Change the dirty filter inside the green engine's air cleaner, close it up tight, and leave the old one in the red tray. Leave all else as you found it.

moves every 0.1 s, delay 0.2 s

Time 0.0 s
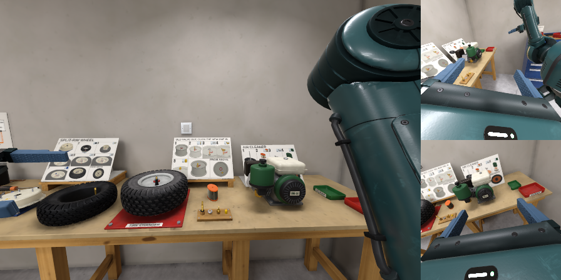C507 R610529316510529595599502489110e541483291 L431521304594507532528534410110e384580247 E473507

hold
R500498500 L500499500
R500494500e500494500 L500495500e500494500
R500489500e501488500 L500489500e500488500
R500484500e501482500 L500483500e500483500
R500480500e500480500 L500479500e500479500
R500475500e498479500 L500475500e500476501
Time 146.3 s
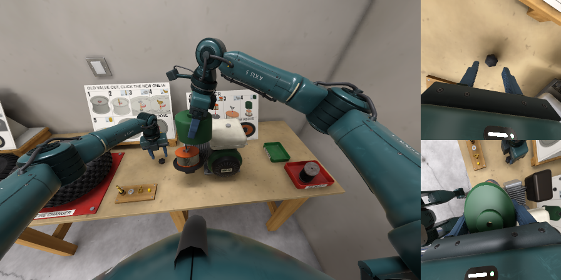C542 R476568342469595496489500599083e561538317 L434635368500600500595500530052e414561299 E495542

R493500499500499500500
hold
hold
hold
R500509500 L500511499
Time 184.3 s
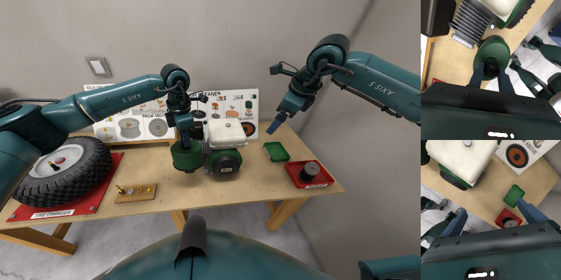C542 R552566351491594533555478580110e614538289 L475585341500600499523499403031e412540302 E495542

L499499501501553501500
L499499501501554501500
L499499501500553501500
L499499501500547501500
L500499501500539500500
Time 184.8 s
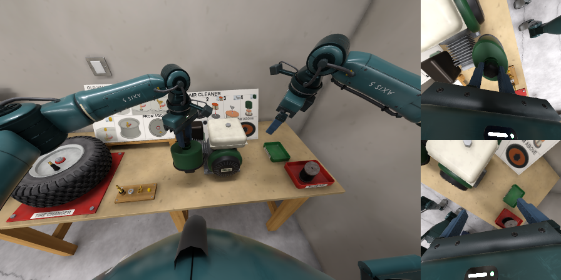C542 R552566351491594533555478580110e614538290 L475585341500600500434500425031e412539302 E495542

L500499499500528500500
L500499499500519500500
L500500499500514500500
L500500500500512500500
L500500500500513500500
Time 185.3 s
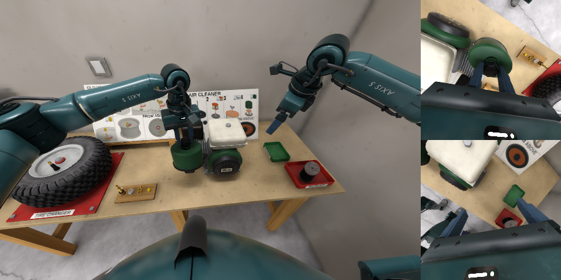C542 R552566351491594533555478580110e614538290 L475585341500600500404500472031e412539302 E495542

L500500499500515501500
L500500499500523501500
L500500500500532501500
L500500500500536500500
L500500500500535501500
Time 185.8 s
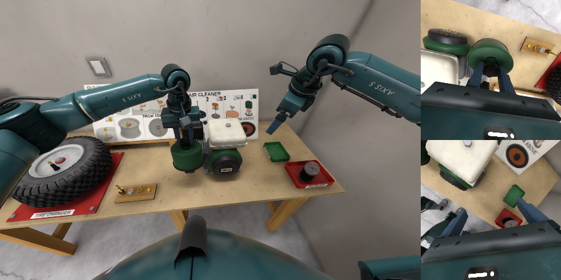C542 R552566351491594533555478580110e614538290 L475585341500600500400500507032e412539302 E495542

L499500500499522501500
hold
hold
hold
L499499500500501500540
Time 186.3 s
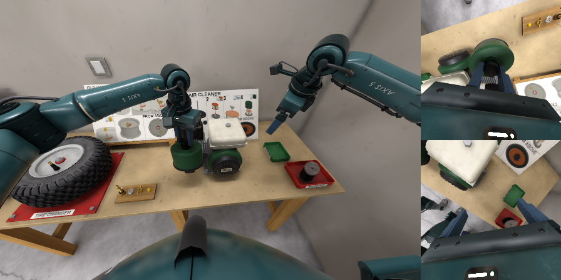C542 R552566351491594533555478580110e614538290 L475585341500600500407500538031e412539302 E495542

L499497500500501500540
L499486500500501500540
L499475499501500500540
L495467495503494499540
L487464488504487497540
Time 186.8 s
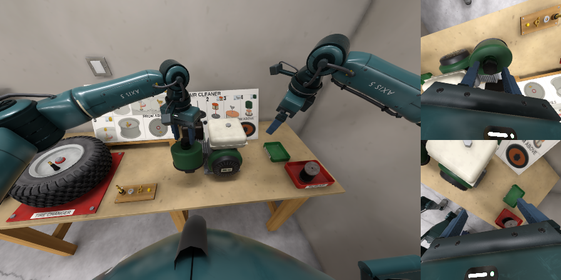C542 R552566351491594533555478580110e614538290 L475577341500600501407500538063e412536302 E495542

L477470480507478495540
L469479475509471494534
L466484473510468493500
L466485472510468493500
L466486472510468493500
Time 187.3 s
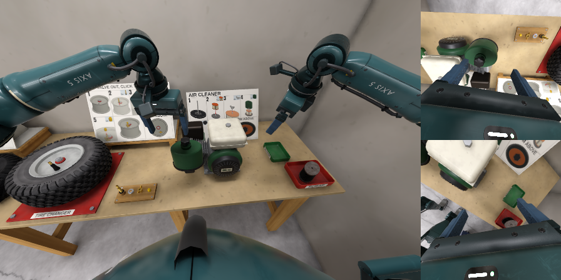C542 R552566351491594533555478580110e614538290 L461564329505598518401507492108e395531292 E495542

L467486474509469493500e465495465
L472489478507474495500e473494470
L479492483505481496500
L488496491503489498500
hold
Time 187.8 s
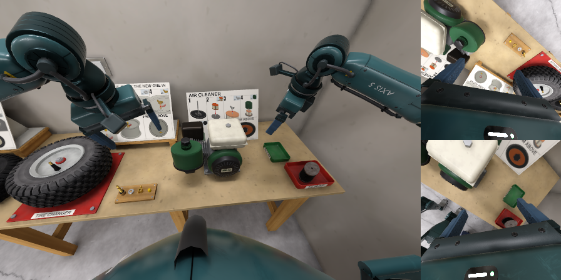C542 R552566351491594533555478580110e614538290 L447559318503594533414519453110e379529276 E495542

hold
hold
hold
hold
hold
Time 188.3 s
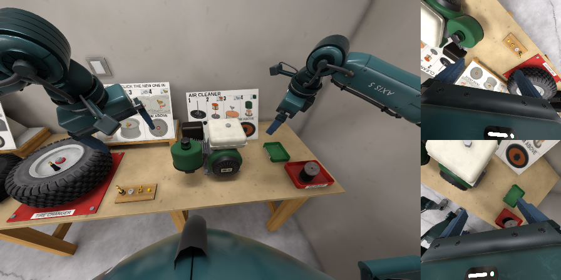C542 R552566351491594533555478580110e614538290 L446559318502594534416520450110e378529275 E495542

hold
hold
hold
hold
hold
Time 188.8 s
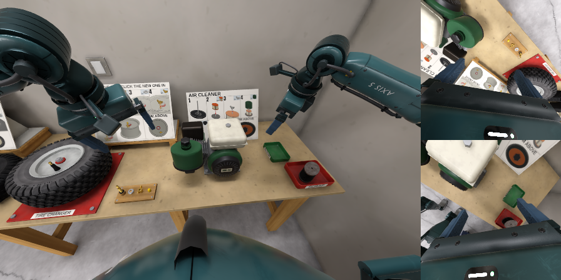C542 R552566351491594533555478580110e614538290 L446559318502594534416520450110e378529275 E495542

done
